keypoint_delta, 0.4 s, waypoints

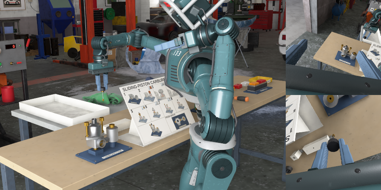R -199 389 1738, 2 100 1, -83 2 -55, 25. L 73 147 1244, -86 29 42, 46 7 89, 110. Base. Camera 659, -1 24 97, 100 2 0

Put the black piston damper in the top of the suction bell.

R477511351480500509517499489 L500500500 B500500500
